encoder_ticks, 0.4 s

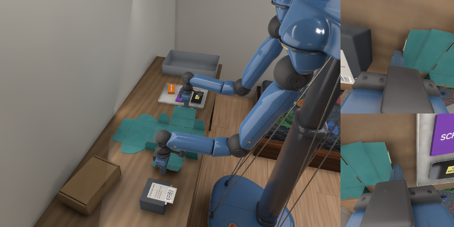R joints 9 12 82 0 -93 -9, 504 -282 41, 0 0 -100, 1 -100 0, 0. L joints 5 11 83 0 -93 -4, 502 253 42, 0 1 -100, 1 -100 -1, 0. Torso joints 747. Base. Camera 277 969 1004, 20 -75 -63, -96 -26 1
2149,2179,2978,2048,990,1942,0,2103,2169,2994,2044,985,1999,0,747,0,0,2048

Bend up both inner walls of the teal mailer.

2142,2182,3060,2127,889,1965,0,2098,2169,3081,2127,894,2020,0,747,0,0,2048
